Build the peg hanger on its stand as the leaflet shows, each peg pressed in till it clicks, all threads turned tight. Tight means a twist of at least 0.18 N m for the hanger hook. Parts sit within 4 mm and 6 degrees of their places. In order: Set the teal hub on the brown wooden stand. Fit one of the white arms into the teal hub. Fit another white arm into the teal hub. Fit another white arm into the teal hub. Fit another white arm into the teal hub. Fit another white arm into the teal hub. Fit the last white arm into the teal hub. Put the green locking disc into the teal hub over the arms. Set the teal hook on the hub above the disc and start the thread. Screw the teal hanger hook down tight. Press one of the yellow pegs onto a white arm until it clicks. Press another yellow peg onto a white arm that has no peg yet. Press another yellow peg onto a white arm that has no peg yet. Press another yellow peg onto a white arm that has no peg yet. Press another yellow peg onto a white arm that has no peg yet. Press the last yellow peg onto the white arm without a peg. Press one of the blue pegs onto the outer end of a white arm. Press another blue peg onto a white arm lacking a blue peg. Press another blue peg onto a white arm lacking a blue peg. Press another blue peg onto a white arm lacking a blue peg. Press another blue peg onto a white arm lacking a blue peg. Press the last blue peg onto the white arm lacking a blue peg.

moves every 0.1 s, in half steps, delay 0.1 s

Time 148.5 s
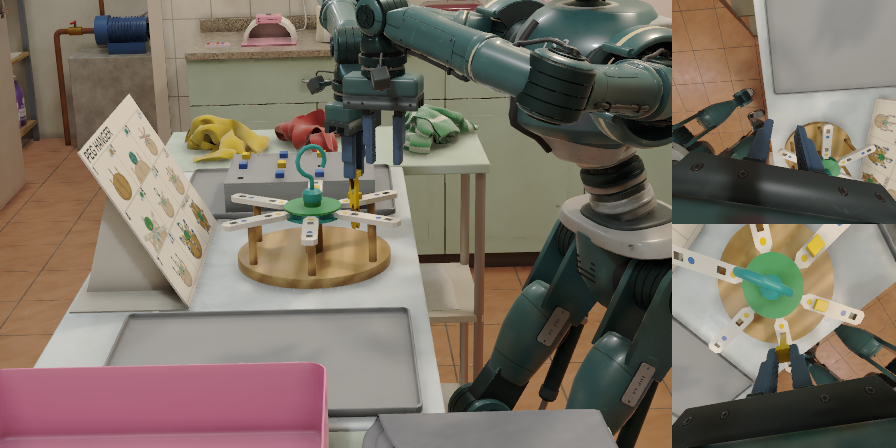C519 R506637706500600500551500586017e505577781 L517617655499600500405499531030e570580604

hold
hold
R502506499497500499500
R502514499
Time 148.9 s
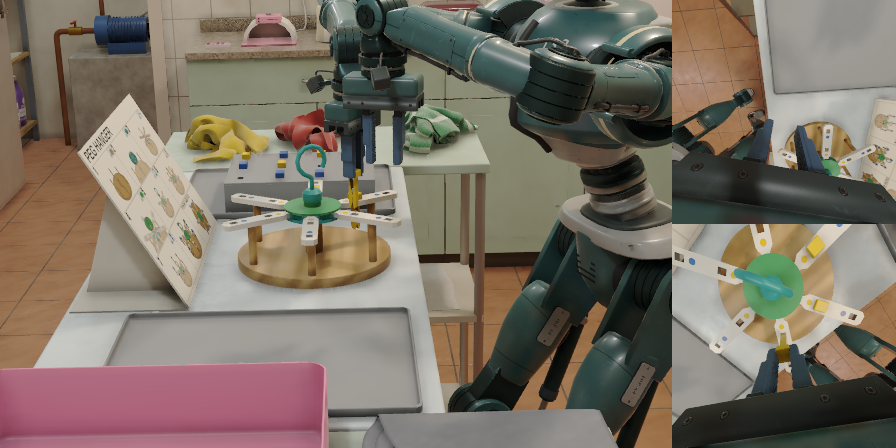C519 R506637706500600500551500586017e505577781 L517617655499600500405499531030e570580604

R502518499497500499500
R502516499
R502516499
R500514500
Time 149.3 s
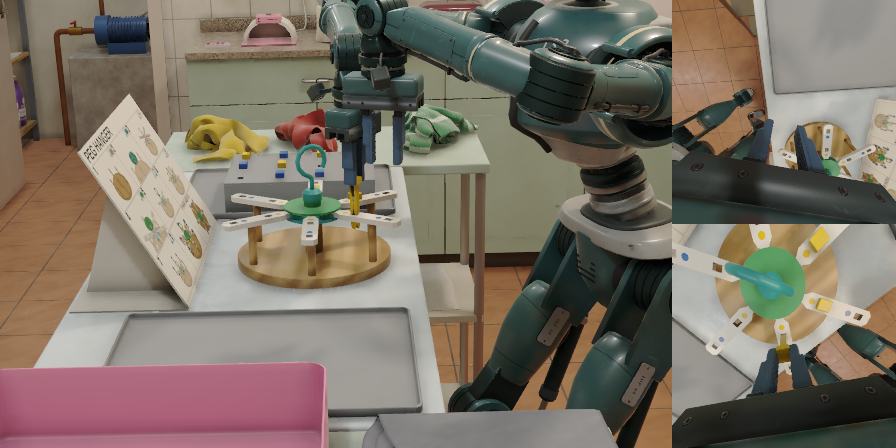C519 R507641706501600499551501586017e505579781 L517617655499600500405499531030e570580604

R500508500
hold
hold
R500510500
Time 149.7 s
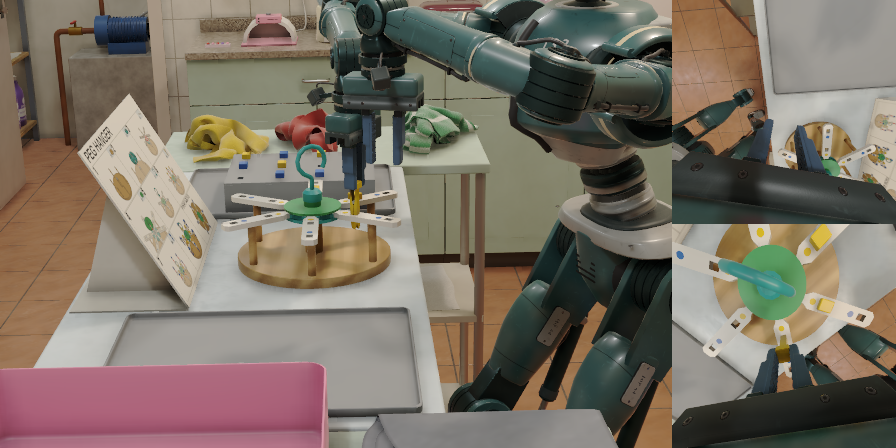C519 R507642706500600499551501586017e505580781 L517617655499600500405499531030e570580604

R502524499
R502540499
R502550499
R502548499
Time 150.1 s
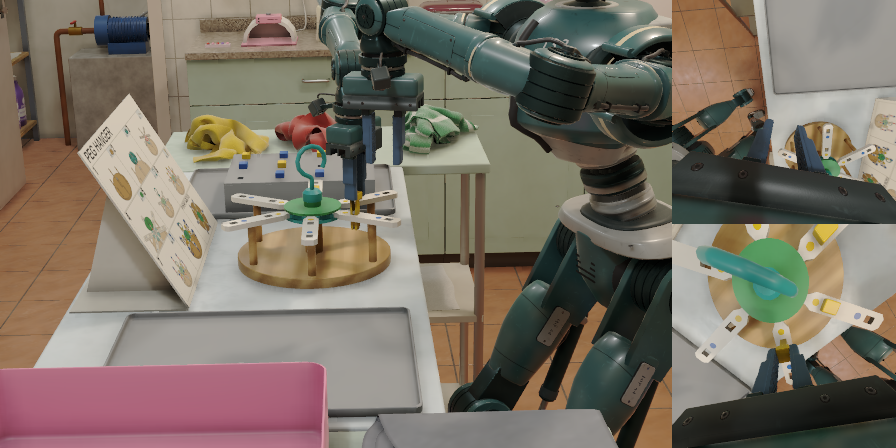C519 R507649706500600499551501586017e504583780 L517617655499600500405499531030e570580604

R502538499
R502528499
R502524499
R503526498
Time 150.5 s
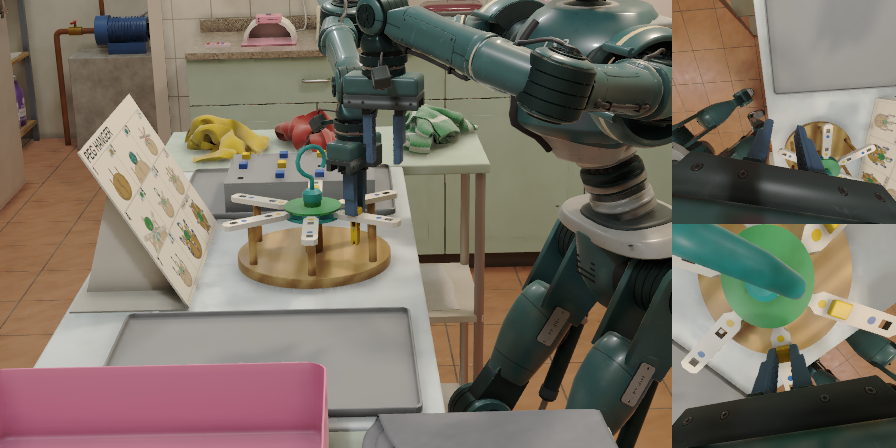C519 R507653706500600499551501586017e504586780 L517617656499600500405499531030e570580604

hold
R503520498
R502514499
R502510499
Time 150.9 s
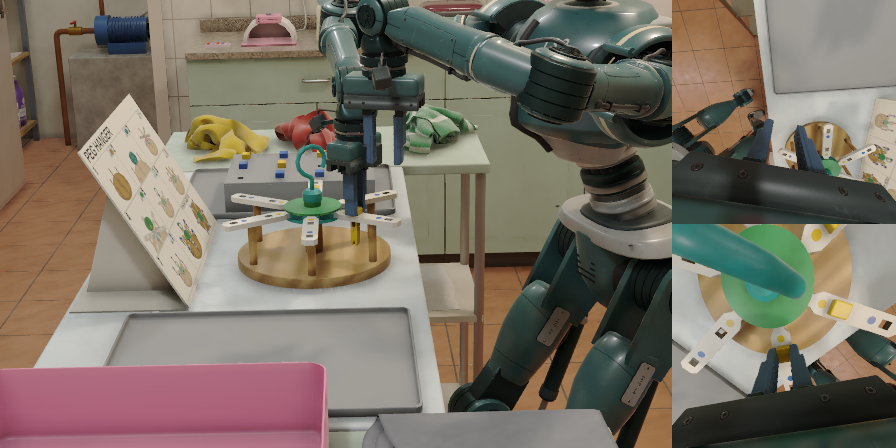C519 R507653706500600499551501586017e503586780 L517617656499600500405499531030e570580604

R502504499
R502500499
R502498499
R502494499
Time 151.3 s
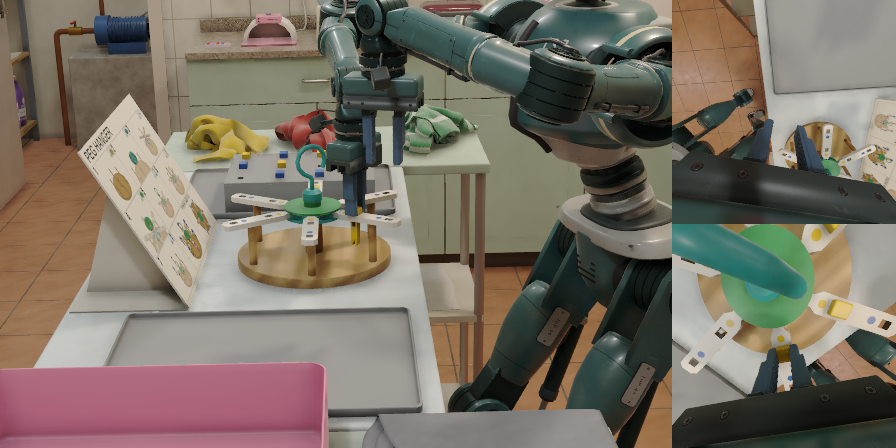C519 R507653706500600499551501586017e504586780 L517617655499600500405499531030e570580604

R502492499
hold
hold
hold
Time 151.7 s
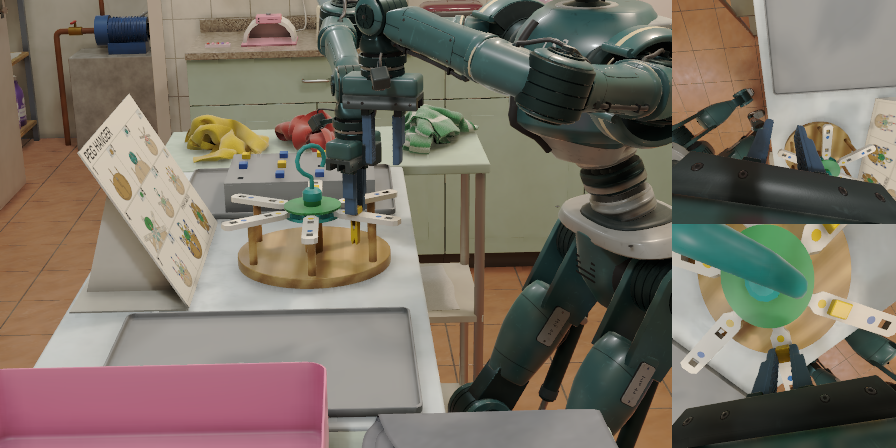C519 R507653706501600499551501586017e504585780 L517617655499600500405499531030e570580604

R503500498
R503502498500500500515
R502502499
hold
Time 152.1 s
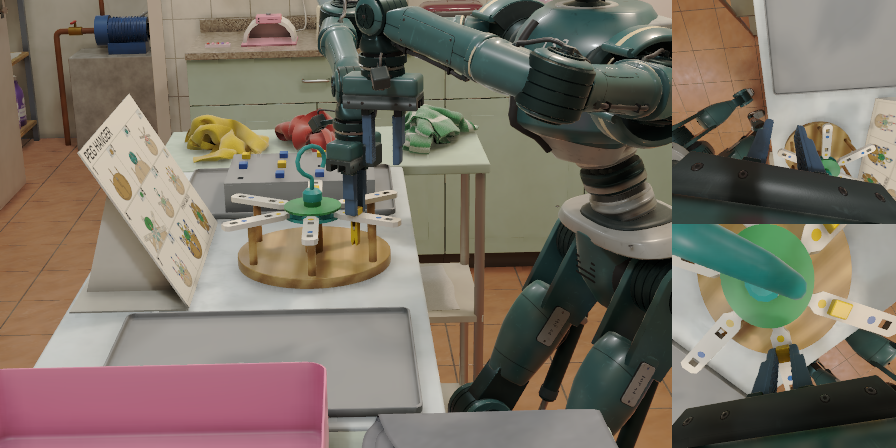C519 R507653706500600499551501586026e504586780 L517617655499600500405499531030e570580604

R500500500
R500498500
R500486500
R500466500
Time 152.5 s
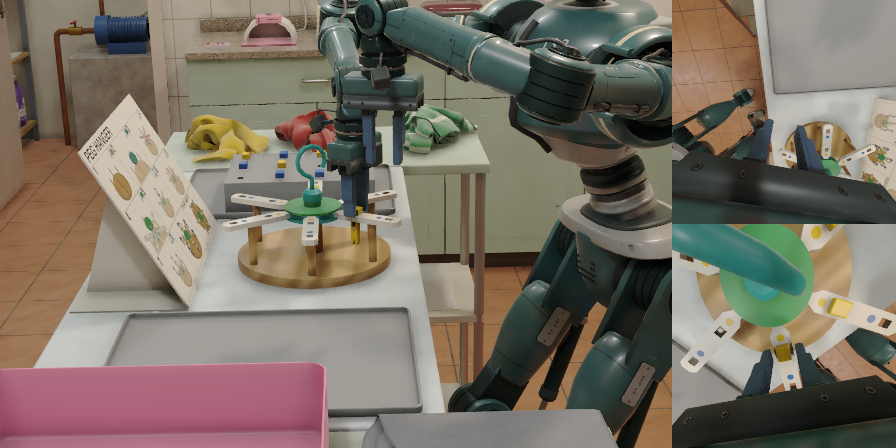C519 R507652706501600499551501586032e504585780 L517617655499600500405499531030e570580604

R500438500
R500412500
R498398501
R498394501
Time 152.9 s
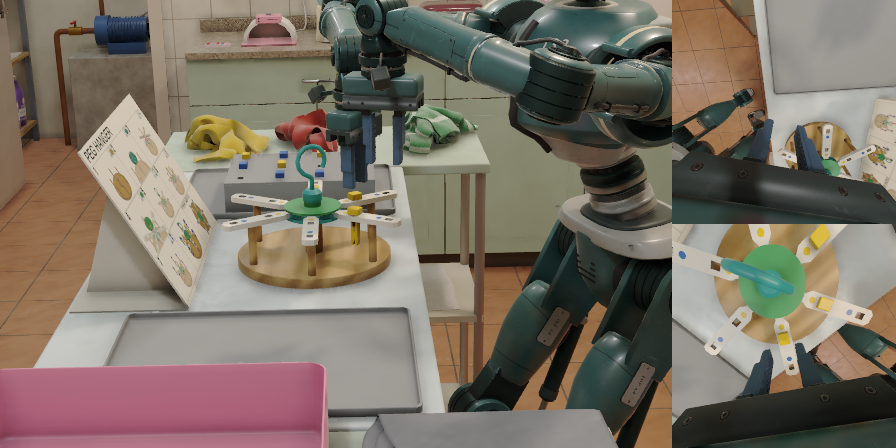C519 R507635706501600498551501586032e505578782 L517617655499600500405499531030e570580604

R500392500
R499392498500502500500e516446495
R498392501
R497396507503502501500
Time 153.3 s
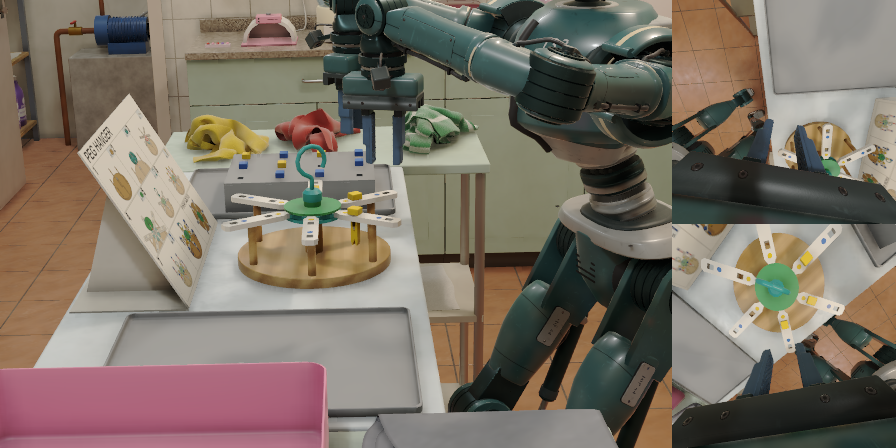C519 R507611706501600498551502586032e508567781 L517617655499600500405499531030e570580604

R491414524502508499500
R485442544500514500500
R474484574500520500500
R468520594500524500500e515520587
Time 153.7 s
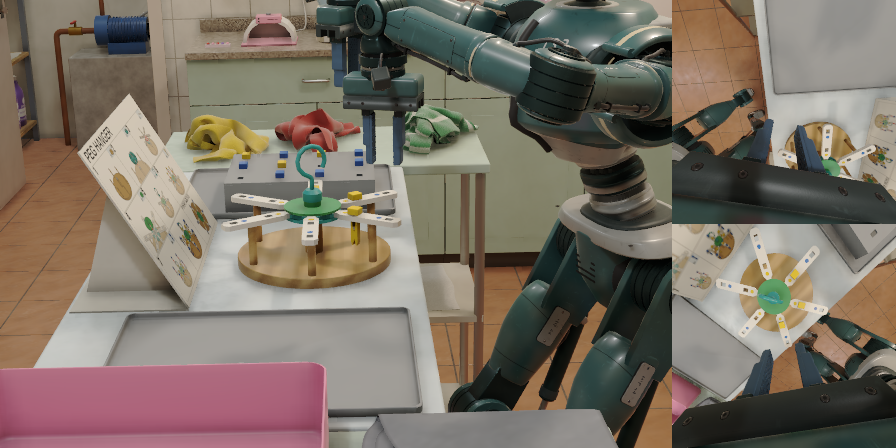C519 R504599715500600498559501581032e511563788 L517617655499600500405499531030e570580604

R461544610502530499500e520534600
R461556614502532499500e527542598
R461562617502532499500
R461560614500532500500
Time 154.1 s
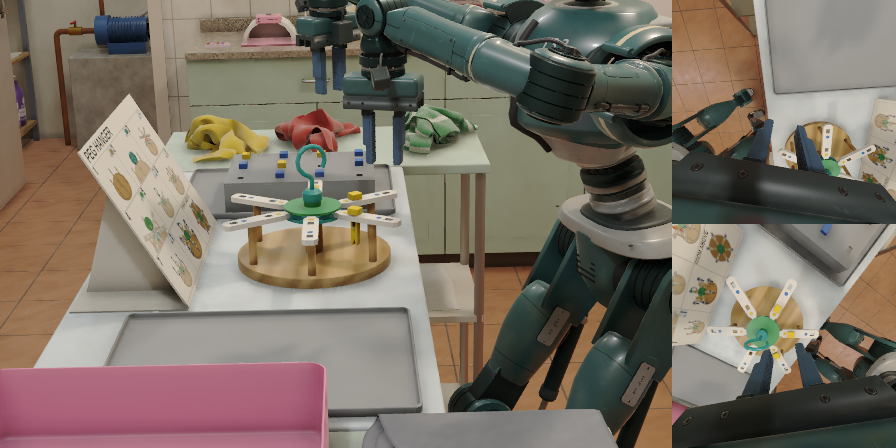C519 R495610740501600499576500565032e517572810 L517617655499600500405499531030e570580604

R461560614501532502500
R463562616503530501500
R460560615502530499500
R460560615502532499500
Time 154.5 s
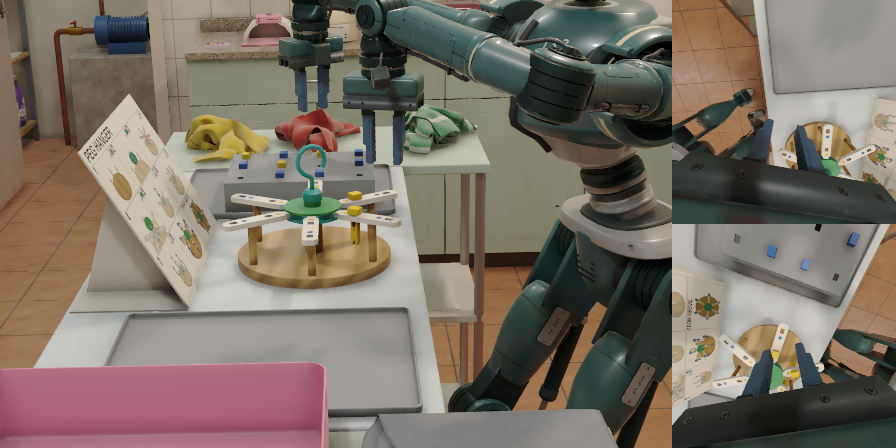C519 R487623764501600499589500546032e527583826 L517617655499600500405499531030e570580604

R461560617503532501500
R461560614501532502500
R461560614500532500500
R461560614500530500500
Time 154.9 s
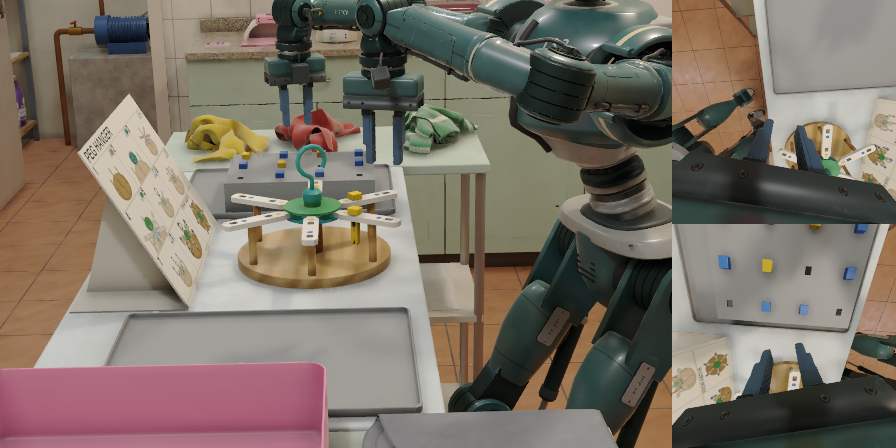C519 R478636790501600499597500523032e537590835 L517617655499600500405499531030e570580604

R461558610503530501500
R465552601503528501500
R474544577501522502500
R483538550501514502500
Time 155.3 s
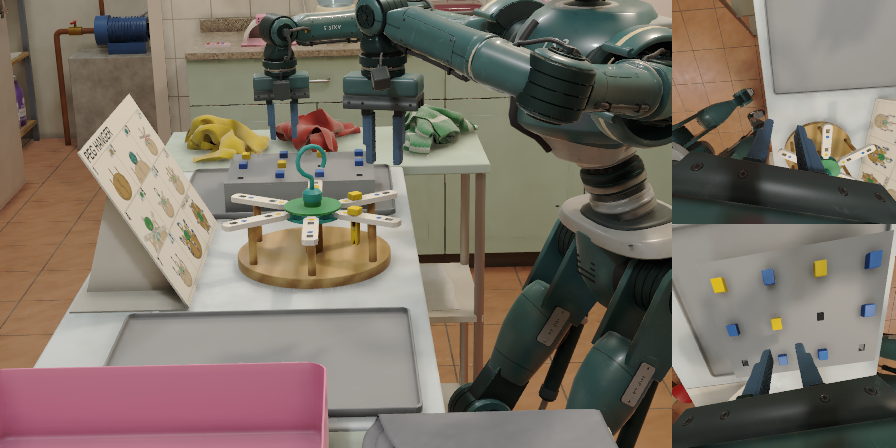C519 R471648811501600500600499503032e541593837 L517617656499600500405499531030e570580604

R490534522
R495530508
R499518498
R499506498
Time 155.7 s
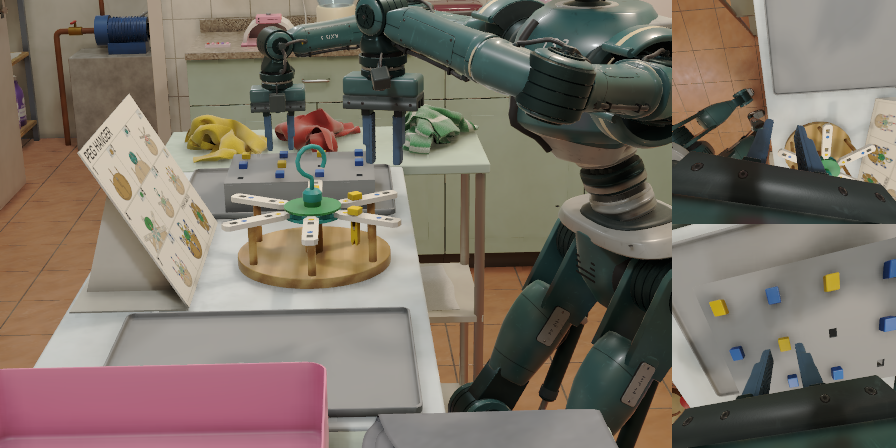C519 R470654814500600500600500500032e541594837 L517617655499600500405499531030e570580604

hold
hold
R502508499500502500500
R502518499
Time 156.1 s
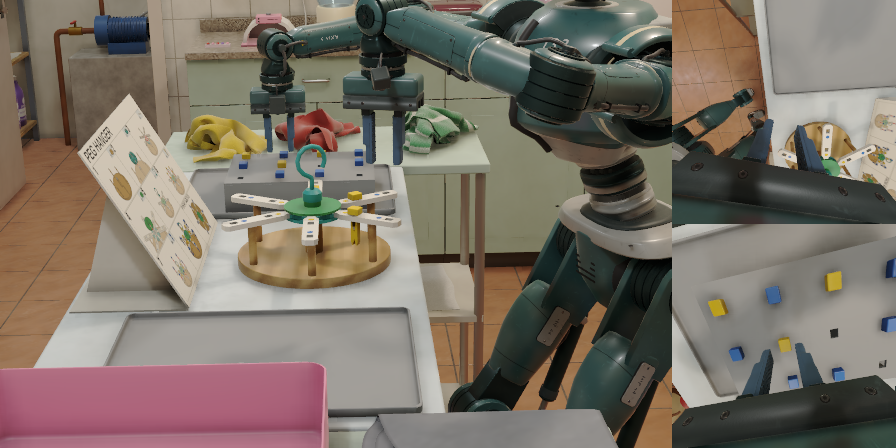C519 R470655814500600500600500500032e541594837 L517617655499600500405499531030e570580604

R502528499500502500500e499496498 Le500502500
R501532497
R499526498498502501500
R501522502
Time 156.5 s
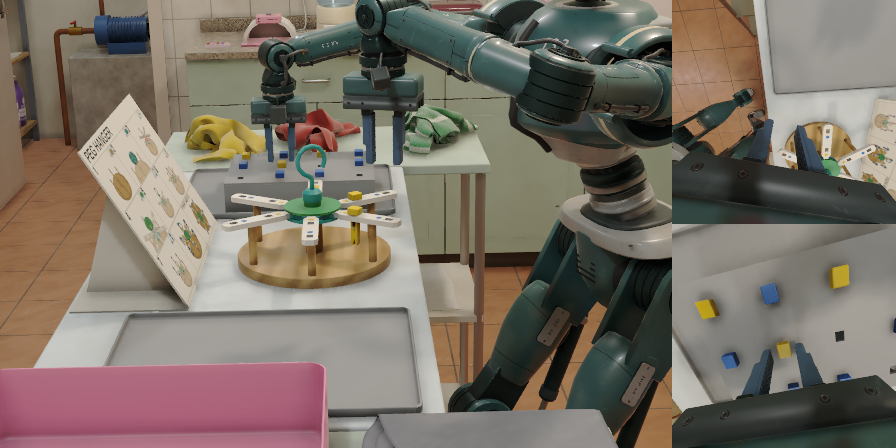C519 R470661814500600500600500498032e540594837 L517617655499600500405499531030e570580604

R501512502
R500504500500500500468
hold
hold
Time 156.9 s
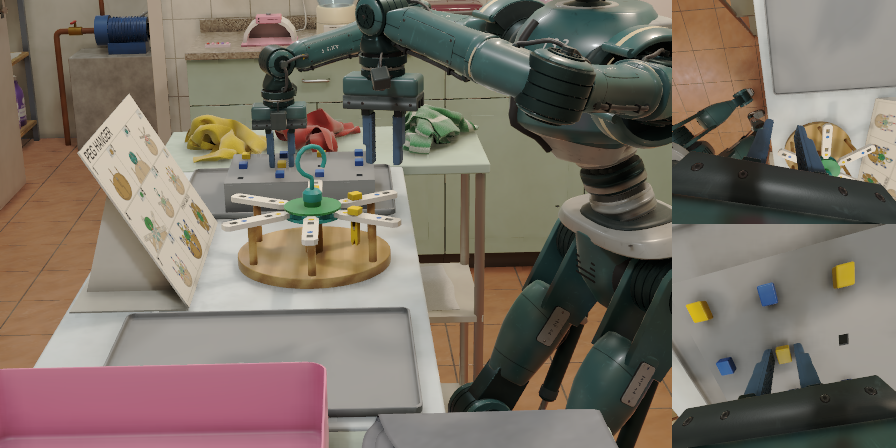C519 R470662814500600500600500498019e540594837 L517617655499600500405499531030e570580604

hold
hold
hold
R500498500
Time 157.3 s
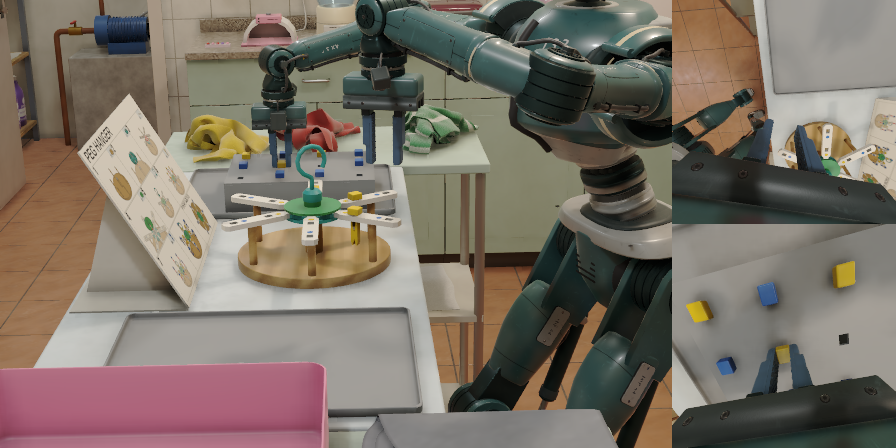C519 R470662814500600500600500498017e540594837 L517617655499600500405499531030e570580604

R500486500
R500468500
R500440500
R500416500
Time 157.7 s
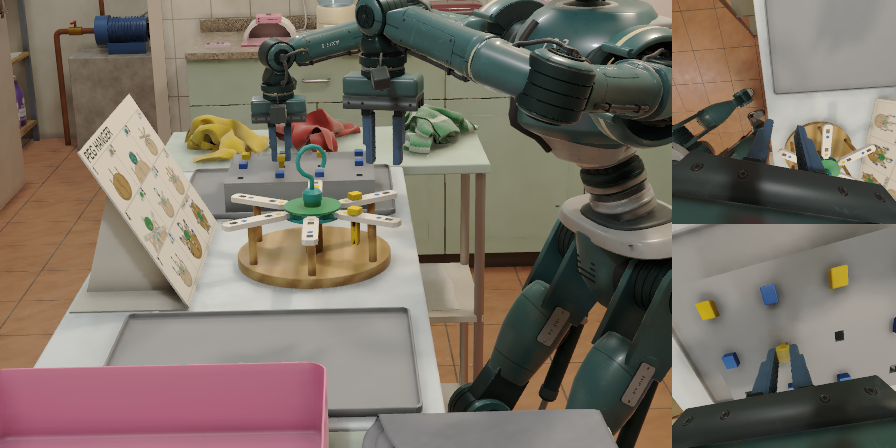C519 R470655814500600499600500498017e541593838 L517617655499600500405499531030e570580604

R502402492
R504400479502500499500
R507408449
R511420421
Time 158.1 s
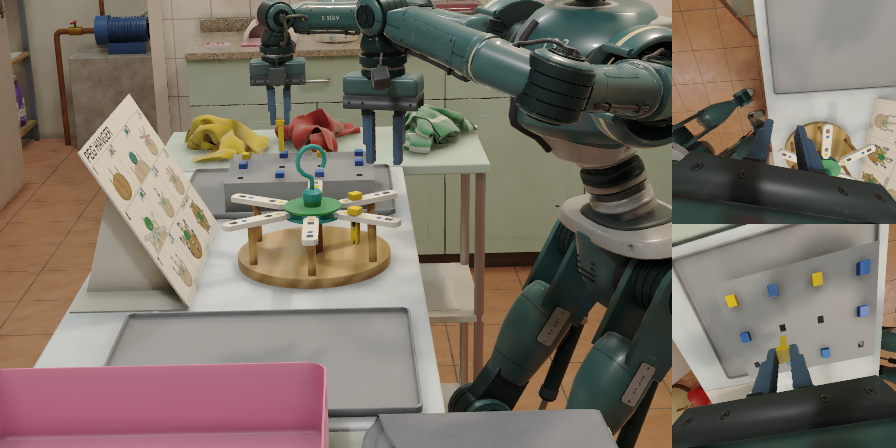C519 R471634809500600500600500498017e540591837 L517617656499600500405499531030e570580604

R515440397500500500500e467474476
R518456382e460468468
R518462375
R520464374
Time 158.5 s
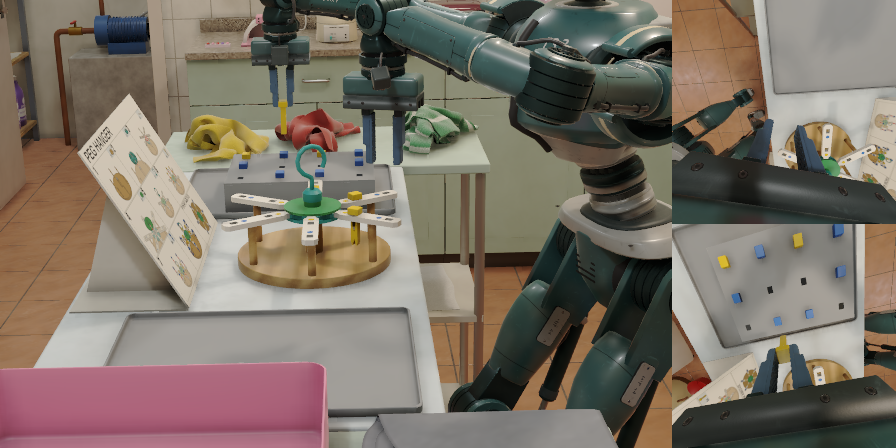C519 R475623784500600500600500498017e531584830 L517617655499600500405499531030e570580604

R520464374
R520462374498500501500
R517462373e450460429
R518462375e452458421
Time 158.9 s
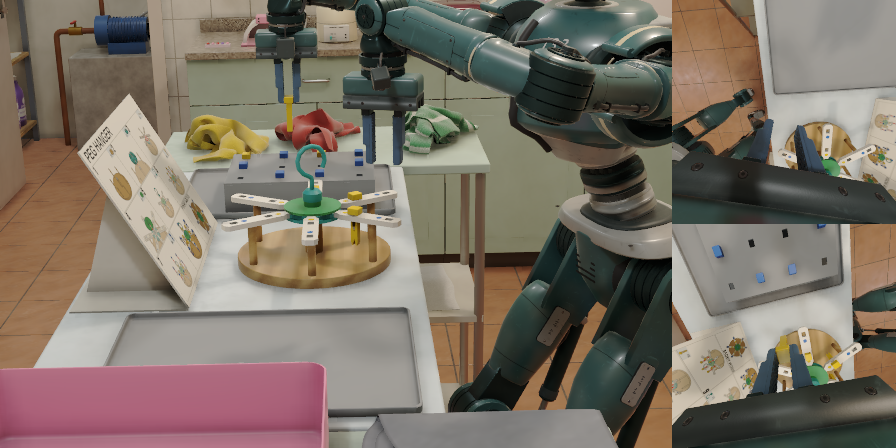C519 R479615757500600500600500498017e520577817 L517617656499600500405499531030e570580604

R520462374e457458414
R520464374
R517468373
R519478372
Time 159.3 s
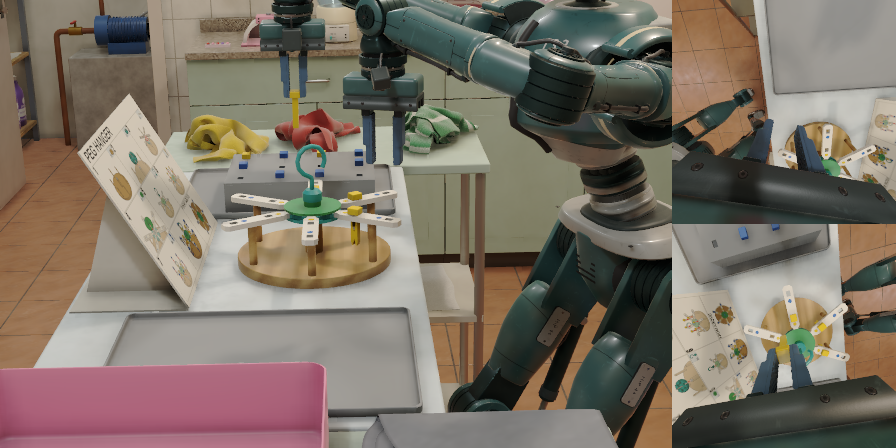C519 R483607730501600500600499498017e512569796 L517617655499600500405499531030e570580604

R518498375
R518518382499500503500
R514540403
R510558428e490514445
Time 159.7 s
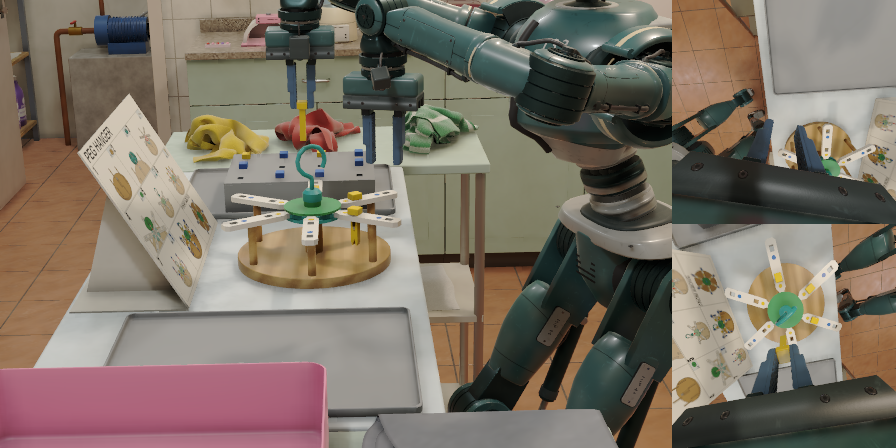C519 R487610705500600501600500498017e507568775 L517617655499600500405499531030e570580604

R506572452e491522466
R504580467
R502584480
R503580489
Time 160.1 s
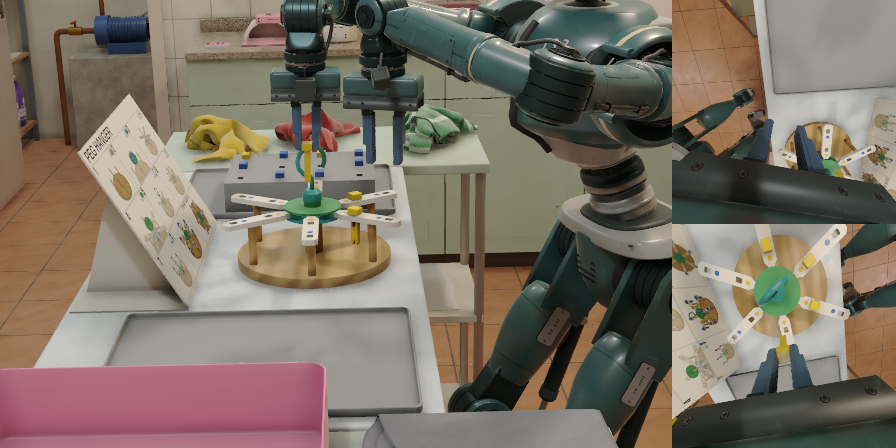C519 R488627696500600500600500498017e505574769 L517617655499600500405499531030e570580604

R502562496
R501540497
R500520500
R500506500500498500500
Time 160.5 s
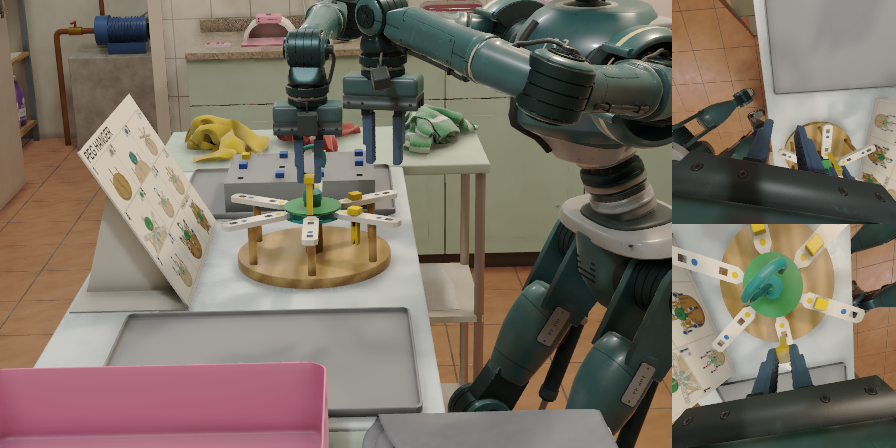C519 R488637696500600500600500498017e504579769 L517617655499600500405499531030e570580604

hold
R500500500
hold
R500506500501500497500
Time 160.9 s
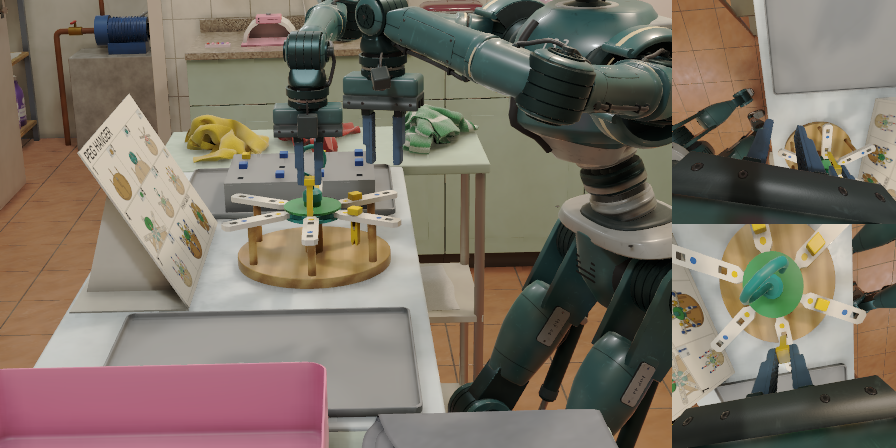C519 R488637696500600500600500499017e504579769 L517617655499600500405499531030e570580604

R500512500500500496500
R499518498
R499518498499498498500
R500516500
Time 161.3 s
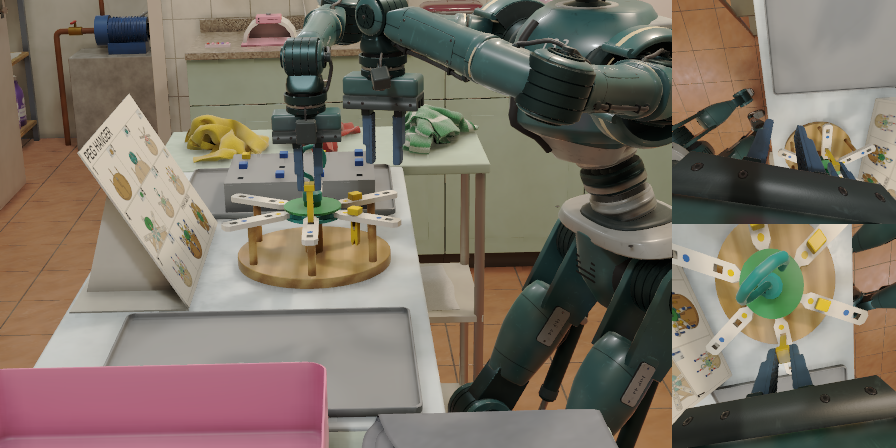C519 R488640695502600500600498499017e504581768 L517617655499600500405499531030e570580604

R500512500
R500508500
hold
R500500500
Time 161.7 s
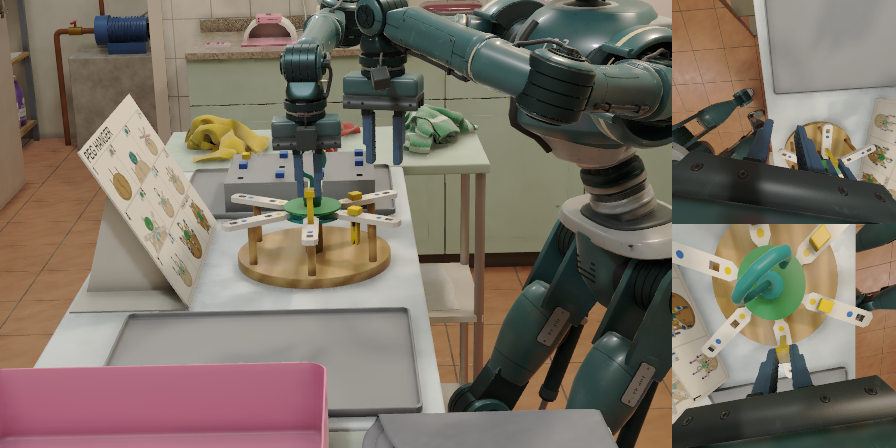C519 R488642696502600500600498500017e503582768 L517617655499600500405499531030e570580604

hold
R500500500
R500510500
R502524499
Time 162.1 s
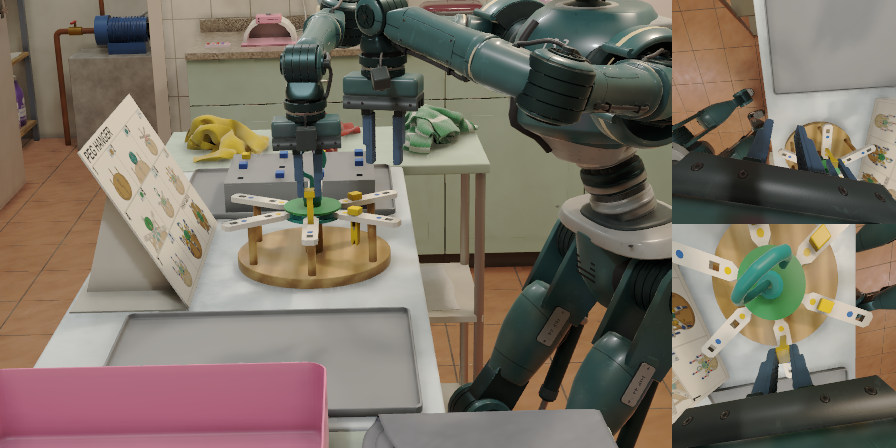C519 R488643696502600500600498500017e503582768 L517617655499600500405499531030e570580604

R502542499
R502552499
R502548499
R500538500
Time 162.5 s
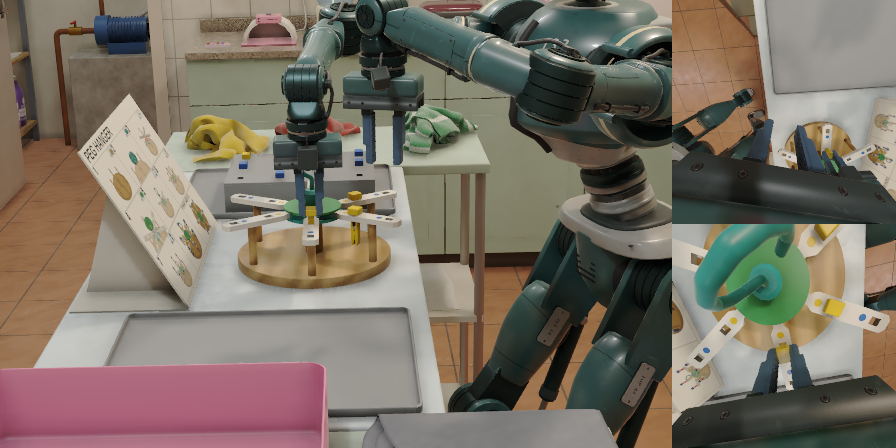C519 R488652696502600500600498500017e503587768 L517617655499600500405499531030e570580604

R500530500
R502526499
R501528497
hold
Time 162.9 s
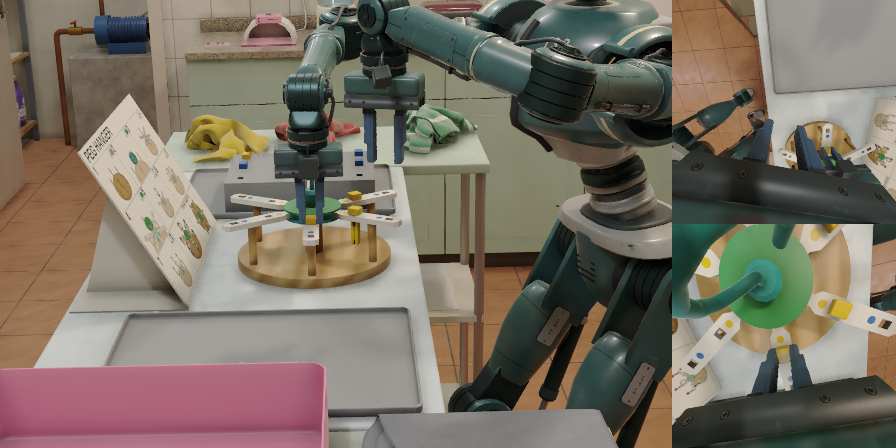C519 R488654696501600500600499500017e503588768 L517617656499600500405499531030e570580604

R502522499
R502516499
R502510499
R501504497
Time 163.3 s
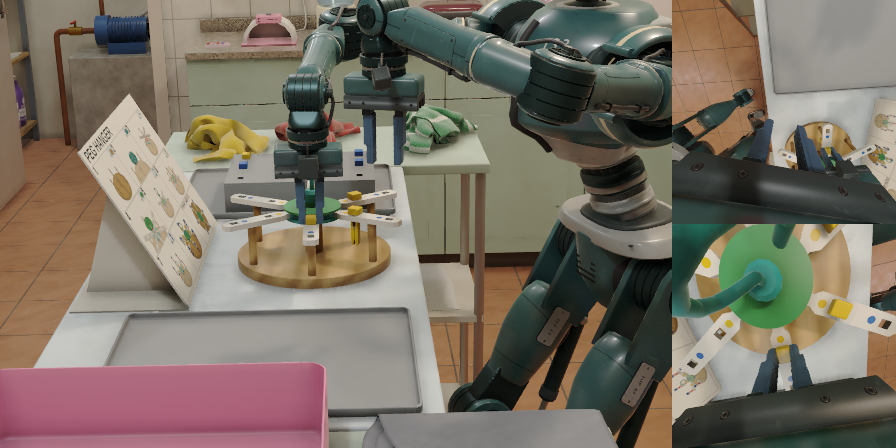C519 R488654696502600500600498500017e503588768 L517617656499600500405499531030e570580604

R501500497
R501496497
R501494497
R499490498
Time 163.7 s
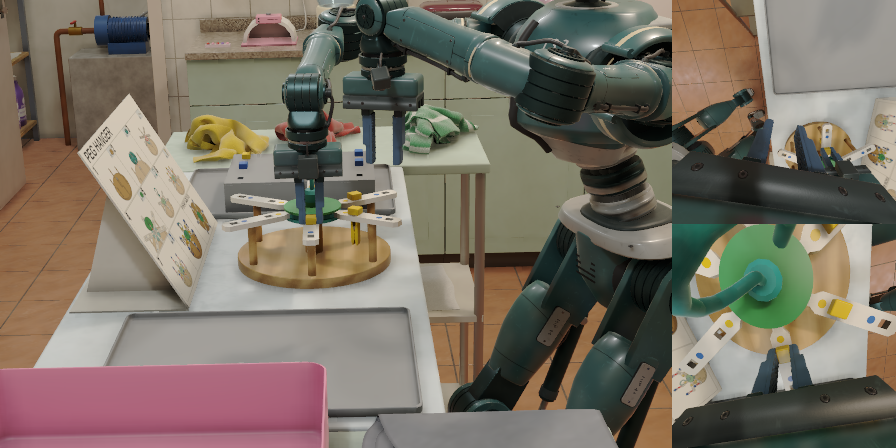C519 R488654696502600500600498500017e503588768 L517617655499600500405499531030e570580604

hold
hold
hold
R502500499
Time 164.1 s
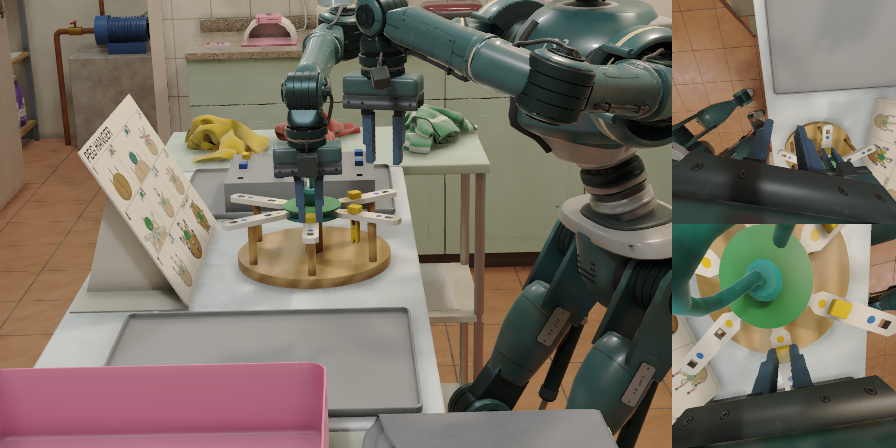C519 R488653696502600499600498500017e503587768 L517617656499600500405499531030e570580604

R502504499502500499515
hold
hold
R500500500
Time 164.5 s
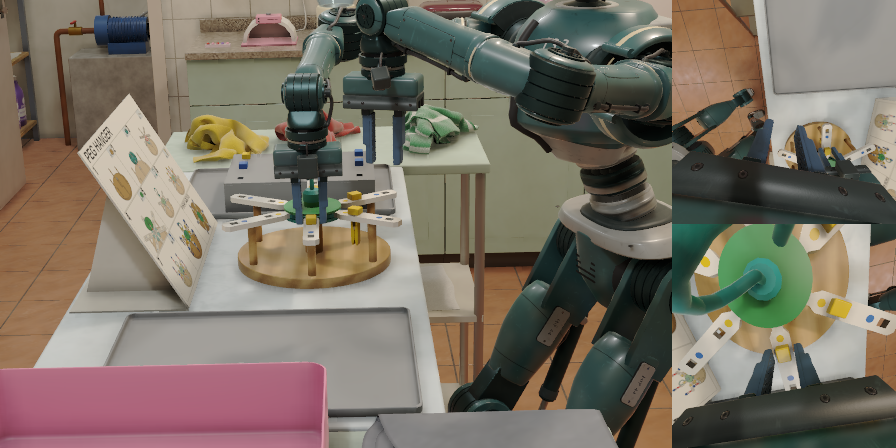C519 R488653695503600500600497500032e503588768 L517617655499600500405499531030e570580604

R500498500
R500486500e502484499
R500468500
R499438503
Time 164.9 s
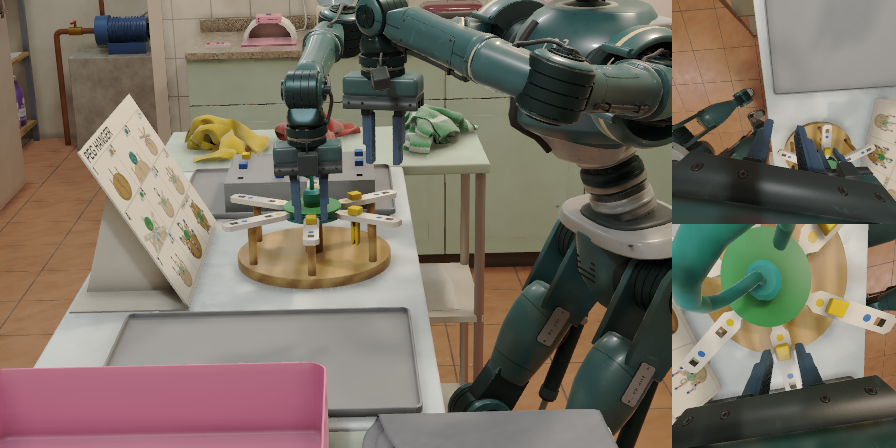C519 R488650695503600500600497500032e503585768 L517617655499600500405499531030e570580604

R498414508
R499400517
R500400528
R501408548501502502500
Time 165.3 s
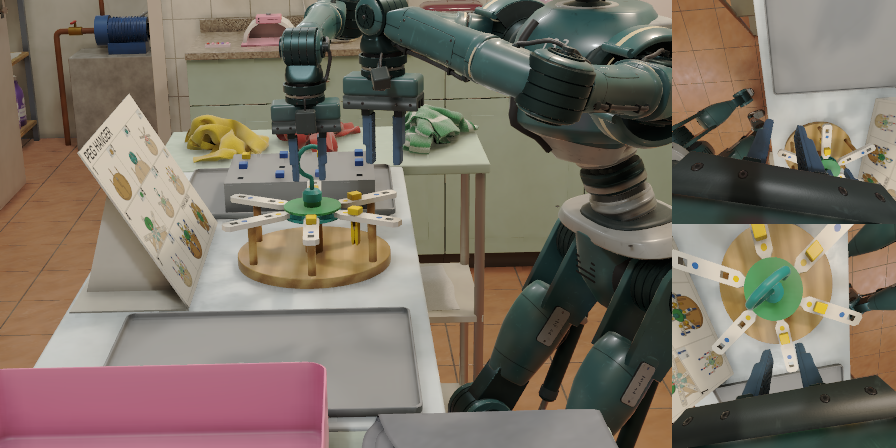C519 R488630699503600500600497500032e505576772 L517617655499600500405499531030e570580604

R501420567
R501442595
R503466617
R501496630
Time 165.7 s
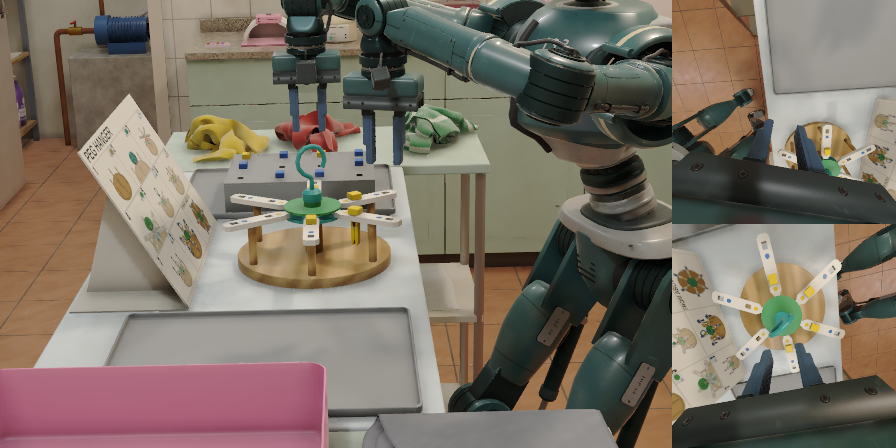C519 R489617718501600500600499499032e508572790 L517617655499600500405499531030e570580604

R502520632e538522617
R502536632e548528614
R503544629
R502548627
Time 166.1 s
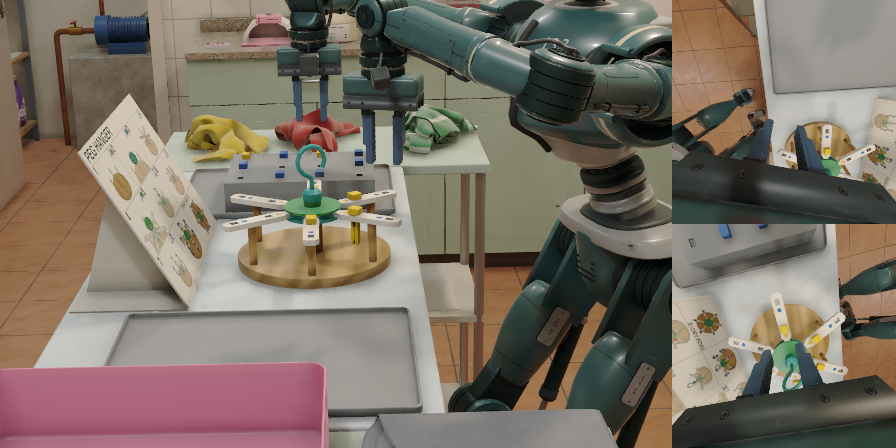C519 R489623746501600499600499499032e518578814 L517617655499600500405499531030e570580604

R503548629
R502546627
R502546627
R504546626
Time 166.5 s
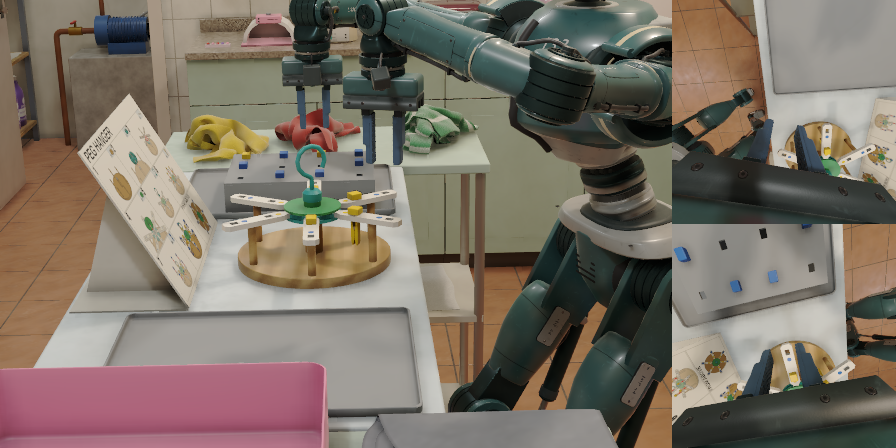C519 R489633774501600500600499499032e534588833 L517617655499600500405499531030e570580604

R504546626
R502546627
R502546627
R502546627
